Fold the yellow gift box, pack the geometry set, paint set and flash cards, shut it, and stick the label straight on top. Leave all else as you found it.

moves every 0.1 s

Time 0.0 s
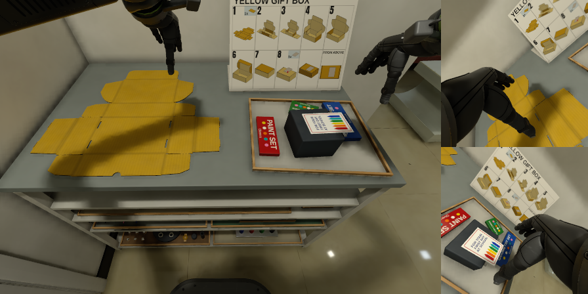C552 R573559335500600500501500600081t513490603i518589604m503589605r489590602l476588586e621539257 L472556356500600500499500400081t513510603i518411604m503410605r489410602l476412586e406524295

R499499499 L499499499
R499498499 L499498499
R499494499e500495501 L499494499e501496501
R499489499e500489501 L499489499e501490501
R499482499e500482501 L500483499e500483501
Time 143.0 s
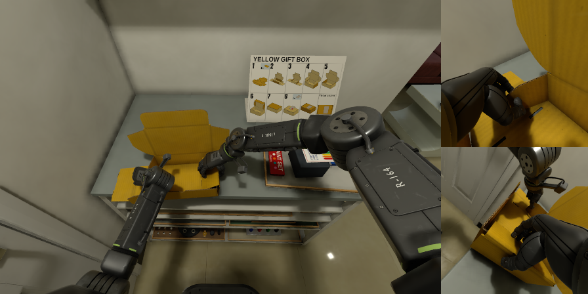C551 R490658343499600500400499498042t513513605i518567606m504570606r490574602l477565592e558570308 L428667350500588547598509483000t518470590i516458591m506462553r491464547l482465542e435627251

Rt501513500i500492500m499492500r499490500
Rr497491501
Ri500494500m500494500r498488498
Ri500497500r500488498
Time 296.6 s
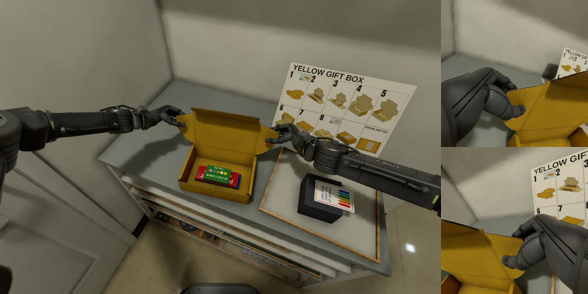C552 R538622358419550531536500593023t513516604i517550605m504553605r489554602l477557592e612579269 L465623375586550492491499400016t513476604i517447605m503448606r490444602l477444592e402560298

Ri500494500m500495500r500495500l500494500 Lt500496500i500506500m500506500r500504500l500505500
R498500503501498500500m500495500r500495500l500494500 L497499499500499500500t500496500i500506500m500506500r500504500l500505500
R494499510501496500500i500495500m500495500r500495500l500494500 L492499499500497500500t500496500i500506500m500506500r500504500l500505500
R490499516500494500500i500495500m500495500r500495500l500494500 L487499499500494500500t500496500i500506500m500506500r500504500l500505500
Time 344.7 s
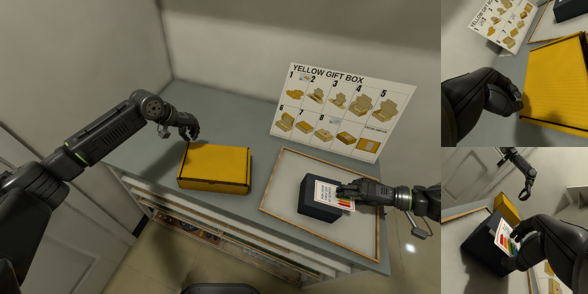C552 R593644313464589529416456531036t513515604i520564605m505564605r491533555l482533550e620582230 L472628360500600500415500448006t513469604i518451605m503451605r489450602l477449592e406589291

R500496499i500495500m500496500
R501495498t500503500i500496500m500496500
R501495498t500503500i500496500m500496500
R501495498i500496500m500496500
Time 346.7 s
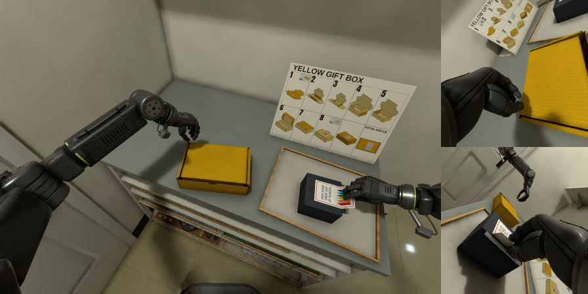C552 R593642313464588530416456531000t512535603i521545606m505545605r491533554l482533549e621581230 L472628360500600500415500448007t513470604i518451605m503451605r489450602l477449592e406589291

Rt507534475i493476486l501501498
Rt507533476m498478484r500500498
Rr500500498l500500498
Rr500500498l500500498
hold
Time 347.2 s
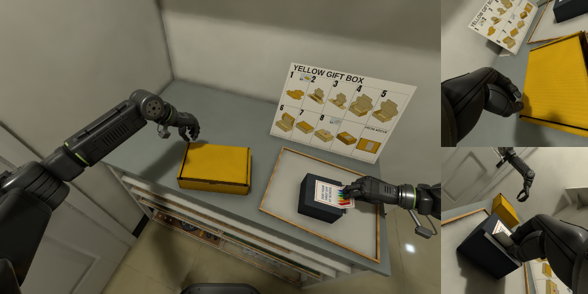C552 R593642313464588530416455531000t512537602i520544605m505544605r492533550l482534545e621581230 L472628360500600500415500448007t513470604i518451605m503451605r489450602l477449592e407589291

R501497498r500501498l500500498e500500498
R502488498
R503471498
R503451497
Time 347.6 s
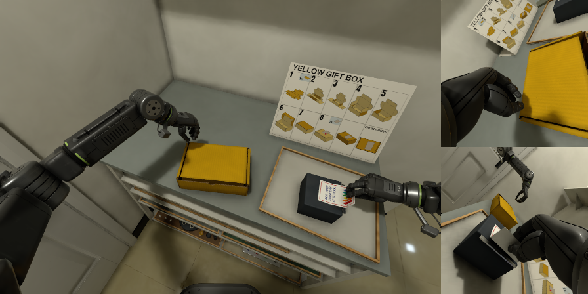C552 R594636313464589530416456531000t512538602i520543605m505544604r492534549l482534544e621578229 L472628360500600500415500448007t513470604i518451605m503451605r489450602l477449592e406588291

R498442499500501500500t507532477m498478484r500501499l500501499e509468489
R490441501501502501500
R478454506503507503500
R464472511505513505500
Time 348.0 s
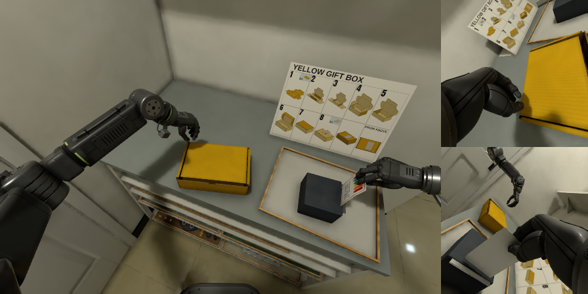C552 R590619314465588533418455534000t512538602i520543605m505544605r492535548l482535543e623570224 L472628360500600500415500448007t513470604i518451605m503451605r489450602l477449592e406588291

R451488516507518507500r500501499
R444497518508520508500
R441499519509521508500
R440499519510522508500
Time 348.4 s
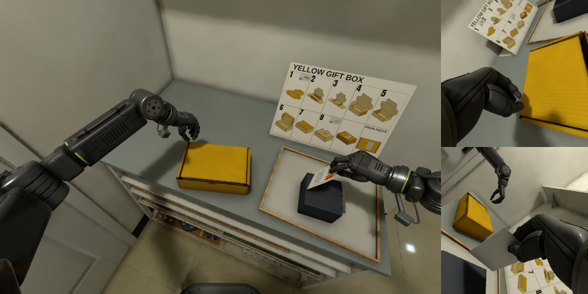C552 R573617321467582547431445547000t512538602i520543605m505544605r492536547l482535543e622573222 L472628360500600500415500448007t513470604i518451605m503451605r489450602l477449592e406588291

R440499520510522508500
R440499520509522508500t506531478m498478483
R440499520509522508500
R441500520509522508500
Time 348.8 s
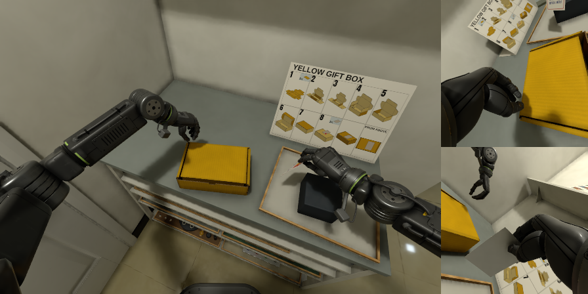C552 R554617329475573563450434556000t512537602i520543605m505544604r492536547l482535543e621580230 L472628360500600500415500448007t513470604i518451605m503451605r489450602l477449592e406588291

R439500521508522507500
R436500522505522505500
R433500523502523503500
R432501523500523501500
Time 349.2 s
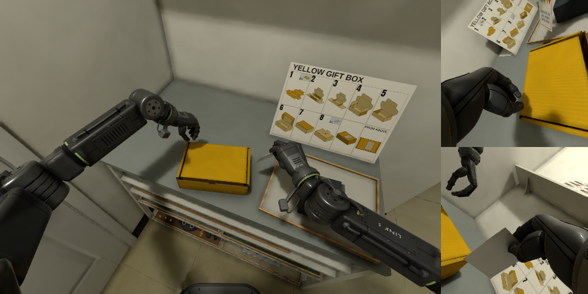C552 R534618338489568572470428563000t512537602i520543605m505544604r492536547l482535543e608601242 L472628360500600500415500448007t513470604i518451605m503451605r489450602l477449592e406588291

R432501523499523501500
R432500524499523501500e401553536
R432500524500524502500e396540534
R432500524500524501500e394525532
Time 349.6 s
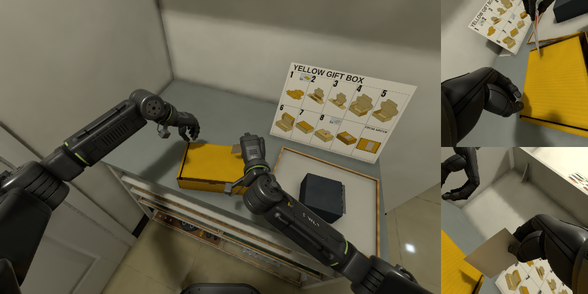C552 R514619346507569572489429569000t512537602i520543605m505544604r492536547l482535543e578621254 L472628360500600500415500448007t513470604i518451605m503451605r489450602l477449592e406588291

R434502522500523501500e397513529
R438505520500521501500e405501525
R450515510500517501500e428497515
R468528495e459499500
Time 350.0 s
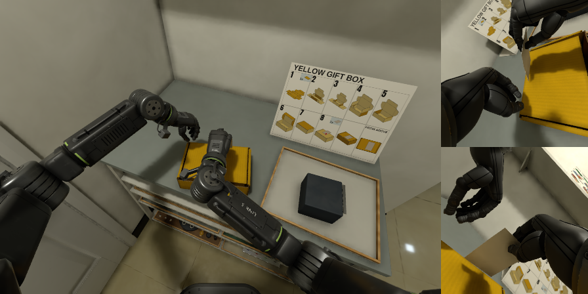C552 R497621352522570568506429570000t512537602i520543605m505544604r492536547l482535543e547624262 L472628360500600500415500448007t513470604i518451605m503451605r489450602l477449592e407588291

R484540480e484505485
R493545470e494510470
R497539472t507532478m498477482e496509470
R498524482i494479487m498478483
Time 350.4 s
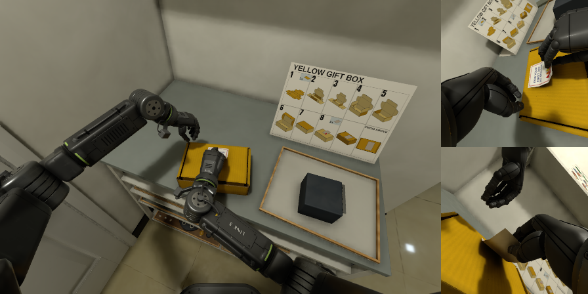C552 R493636344524569568508429570000t512536602i519542605m505543604r492536547l482535543e542626255 L472628360500600500415500448007t513470604i518451605m503451605r489450602l477449592e407588291

R499510492
hold
hold
hold
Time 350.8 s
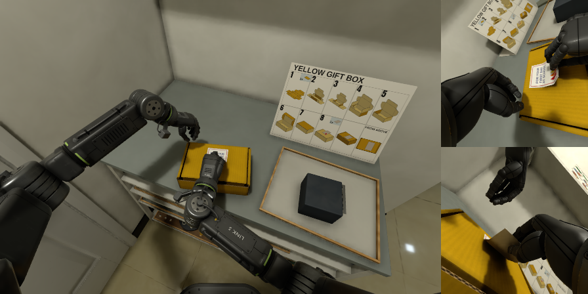C552 R492638343524569568508429570000t512536602i520542605m505543604r492536547l482535543e542627252 L472628360500600500415500448007t513470604i518451605m503451605r489450602l477449592e407588291

hold
hold
R502499499
hold
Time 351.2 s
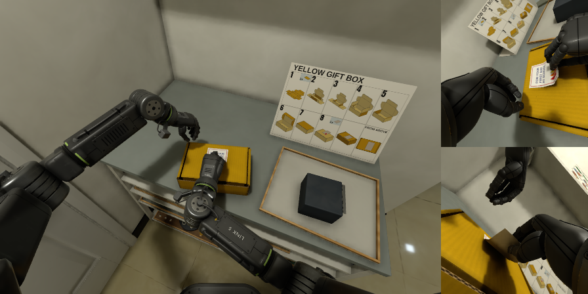C552 R493638343524569568508429570000t512536602i520542605m505543604r492536547l482535543e542627252 L472628360500600500415500448007t513470604i518451605m503451605r489450602l477449592e407588291

R502499499
hold
hold
L518507498500501500500
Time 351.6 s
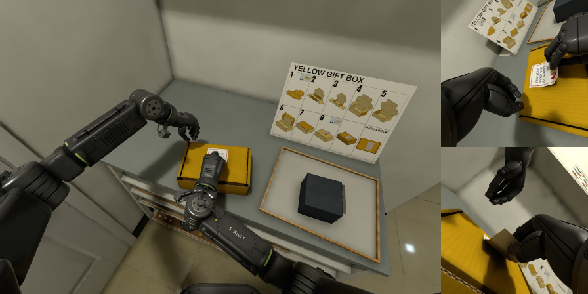C552 R493638343524570568508429570000t512536602i520542605m505543604r492536547l482535543e542627252 L472628360500600500415500448007t513470604i518451605m503451605r489450602l477449592e407588291

R500499499 L535516497500502500500
R500499500 L549523496500504500500
R500500500 L552525496
R500503498 L546527495
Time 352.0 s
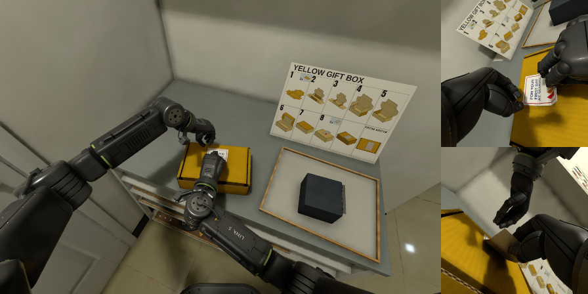C552 R492638344524570568508429570000t512536602i520542605m505543604r492536547l482535543e542627252 L485635359500600500413500451007t513470604i518451605m503451605r489450602l477449592e416592294

R500507495 L537528495501501500500
R500507495500501500500 L523526496
L512521497
L504513499
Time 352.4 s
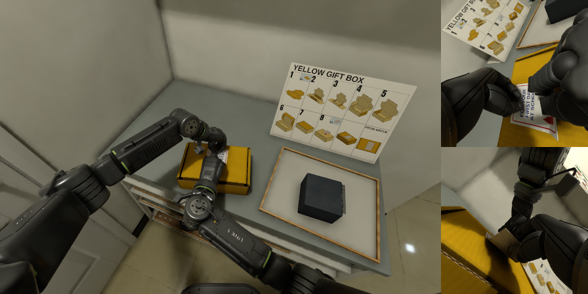C552 R492640343525569567509429570000t512536602i520542605m505543604r492536547l482535543e542627252 L495644358500600500412500452007t513470604i518451605m503451605r489450602l477449592e423596294

Rt507532479m498478482 L501506499500500500500
hold
Li500499501
hold
hold
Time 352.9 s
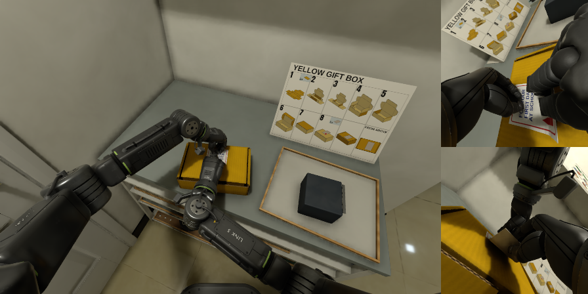C552 R492640343525570567509429570000t512536602i520542605m505543604r492536547l482535543e542627252 L495645359500600500412500452007t513471604i518452605m503451605r489450602l477449592e424596294

Rt503518492i497489495m499487492
Rt499500500i500499500m500499500
Rt500499500i500501500m500501500
Rt500499500i499502500m500502500 Li500497500
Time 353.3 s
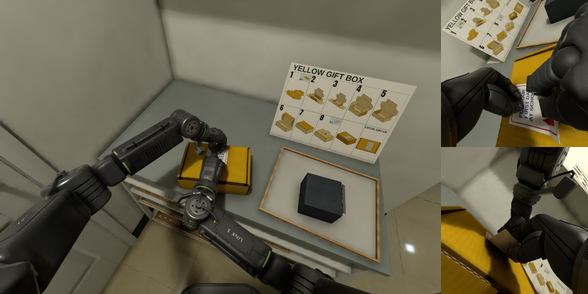C552 R492640343525570567509429570000t512534603i521543605m505544605r492536547l482535543e542627252 L495645359500600500412500452007t513471604i518452605m503451605r489450602l477449592e424596294

Rt500499499i500502499m500502499
Rt500498500i500503500m500503500 Li500497501
Rt501490501i500510500m500509500r500500502l500500501
Rt501481502i500515501m500514501r500499503l501498505
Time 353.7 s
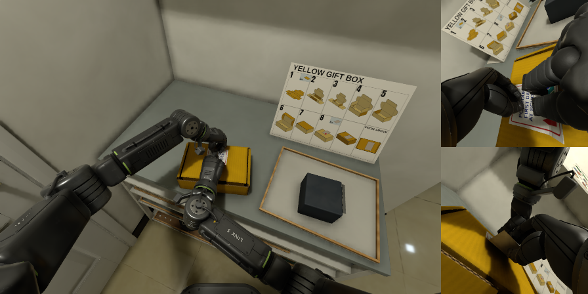C552 R492640343525570567509429570004t512531603i521547605m505548605r492536547l481535543e541627252 L495645359500600500412500452007t513471604i518451605m503451605r489450602l477449592e424596294

Rt501477501i500516501m500515501r500498506l500499504
Rt501480499i499511500l500499502
Rt501486499r500500503l500500501 Li500497501
Rt501491499r500500502l500500501
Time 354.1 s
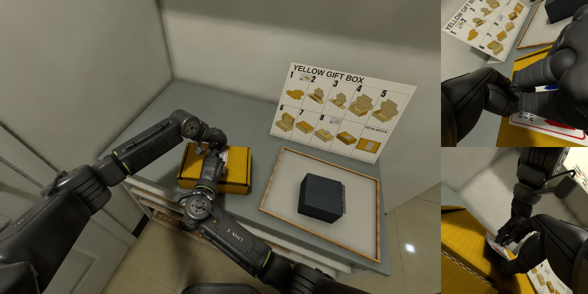C552 R492640343525569567509429570044t513507603i520563605m505563606r492534553l482533547e541627252 L495644359500600500412500452007t513471604i518452605m503451605r489450602l477449592e424596294

R500494489t500503501r500500502l500500502
R500486473t499508501e501505478
R507478463t499509501l501500502e505507464
R519475463r500500501 Li500496501
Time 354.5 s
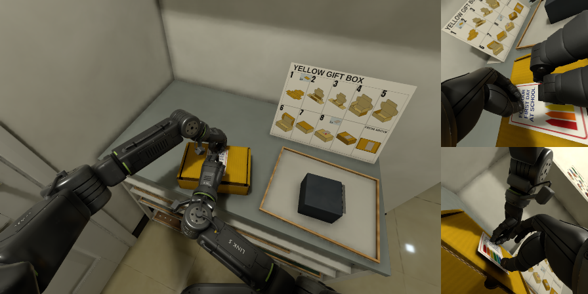C552 R493635335524570567509429570037t513513604i520563605m505563606r492534555l482533549e542628246 L495645359500600500412500452007t513471604i517451605m503451605r489450602l477449592e424596294

R534474472t500503500
R546474482
R554474489 L500498498
R557474492 L499493495e494496501
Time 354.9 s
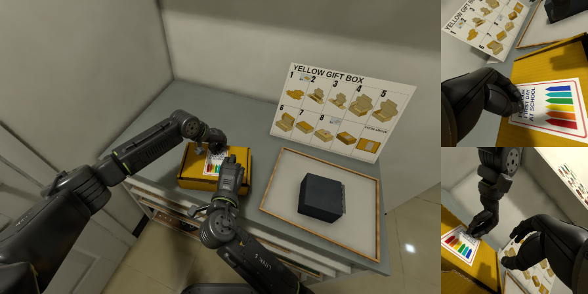C552 R505628329524570567509429570036t513515604i520563605m505563606r492534556l482533550e552630237 L495645359500600500412500452007t513471604i517451605m503451605r489450602l477449592e424596294

R558473493e537497479 L498490486e487497498
R558473492e535495478 L497492473i500501500
R548477493 L497499469i500502499
R530485495 L497509476i500503499
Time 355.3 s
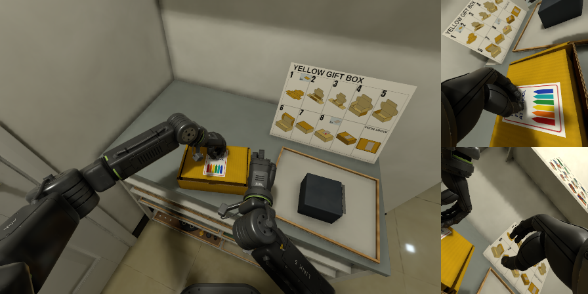C552 R525619326524570567509429570035t513515604i520563605m505563606r492534556l482533550e564628230 L494643351500600501413500452008t513471604i517450605m503450605r489450602l477449592e418596292

L498512488
R503498500 L499510496
L499501497
L499492494
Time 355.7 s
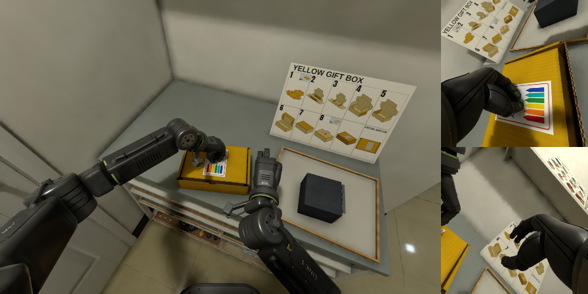C552 R527618326525570567509429570035t513515604i520563605m505563606r492534556l482533550e566628230 L493645349500600500412500452007t513470604i517451605m503451605r489450602l477449592e417598290

L498489486
L497490474
L497499470
L498510476
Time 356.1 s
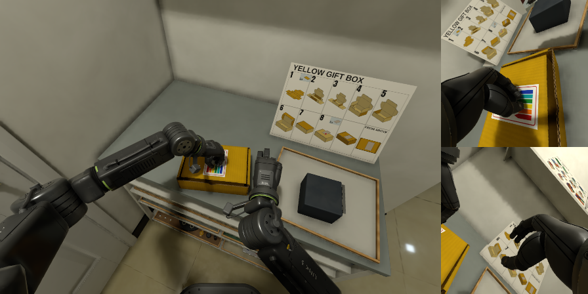C552 R527618326525570567509429570035t513515604i520563605m505563606r492534556l482533550e566628230 L493643343500600501413500452007t513470604i517451605m503450605r489450602l477449592e413598287

L499514487
hold
L500505499
hold
hold
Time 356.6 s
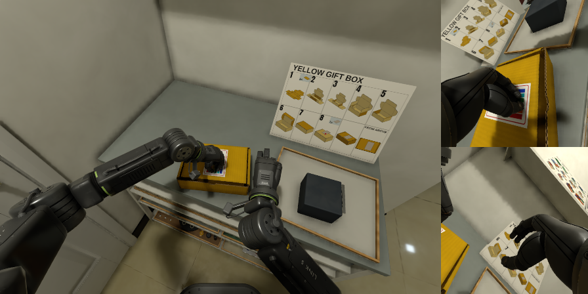C552 R527618326525570567509429570035t513515604i520563605m505563606r492534556l482533550e566628230 L492645340500600500412500452007t513471604i517451605m503451605r489450602l477449592e412600286

hold
hold
R500500500
Li500499501
hold
R500500500
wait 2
L494485498501497500500t500506501i501492501m500493501r500495500l500494500
L488469497502494498500t500513501i501484500m500486501r500490500l500492500
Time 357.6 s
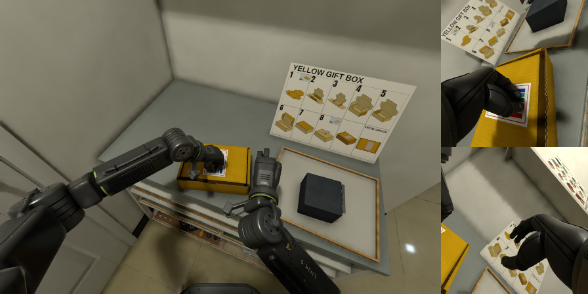C552 R527618326525570567509429570035t513515604i520563605m505563606r492534556l482533550e566628230 L492644340500600501413501450013t513473605i518448606m503447606r489448602l477446592e411600286

L479458497505489495500t500517500i501480499m500483500r500489500l499485500
L470460495506484493500t500514499i500487499m500487499r500486500l500488500
L464466494508481492500t500508499l500490500
L461469494508479491500i499499500m500498500
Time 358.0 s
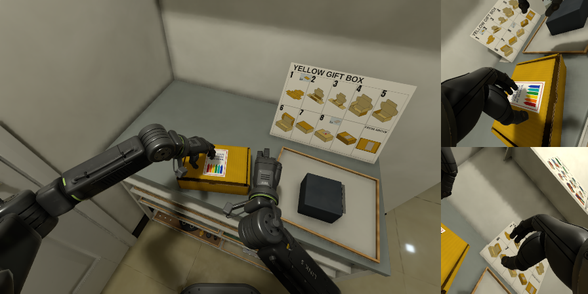C552 R527618326525570567509429570035t513515604i520563605m505563606r492534556l482533550e566628230 L482631339507599509424511436044t512489604i518432605m503432605r489433602l477431592e401597280

L461470494508479490500t500501500
L464471495508480491500
L474479496506486494500
L487488498503492497500
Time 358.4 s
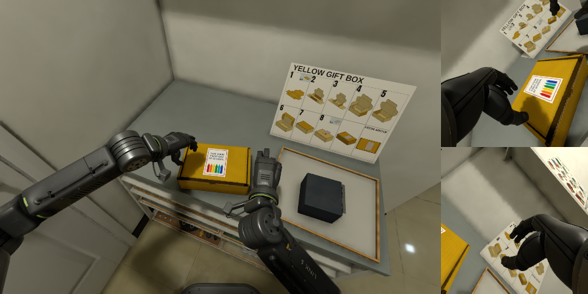C552 R527618326525570567509429570035t513515604i520563605m505563606r492534556l482533550e566628230 L471622338514597519440524424045t512489604i517432605m503432605r489432602l477430592e391595270

L496496499
hold
hold
hold
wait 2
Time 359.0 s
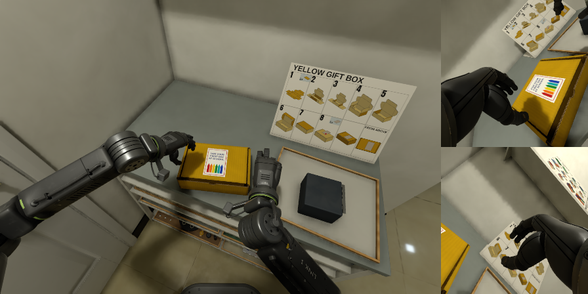C552 R527618326525570567509429570035t513515604i520563605m505563606r492534556l482533550e566628230 L471622338514597519441524423045t512489604i517432605m503432605r489432602l477430592e390595269

hold
L502499499
hold
hold
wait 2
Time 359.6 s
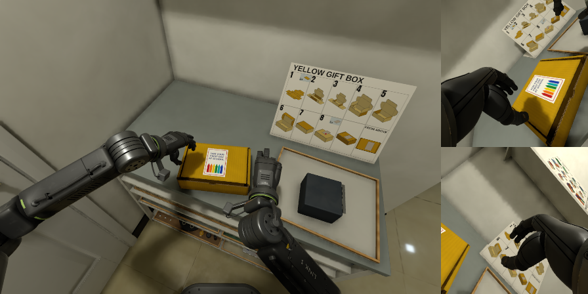C552 R527618326525570567509429570035t513515604i520563605m505563606r492534556l482533550e566628230 L471622338514597519441524423045t512489604i517432605m503432605r489432602l477430592e390595269

hold
hold
hold
hold
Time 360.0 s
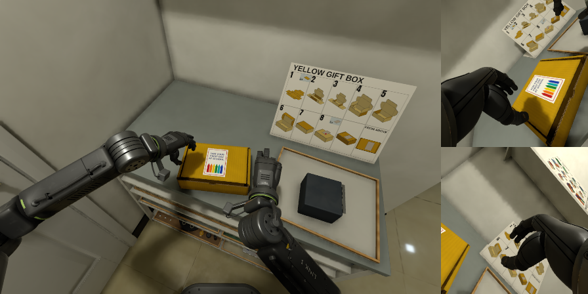C552 R527618326525570567509429570035t513515604i520563605m505563606r492534556l482533550e566628230 L471622338514597519441524423045t512489604i517432605m503432605r489432602l477430592e390595269

hold
hold
hold
hold
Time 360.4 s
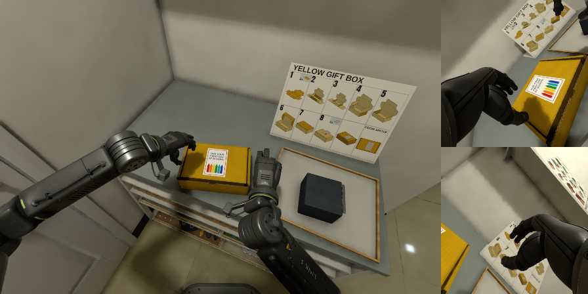C552 R527618326525570567509429570035t513515604i520563605m505563606r492534556l482533550e566628230 L471622338514597519441524423045t512489604i517432605m503432605r489432602l477430592e390595269

done
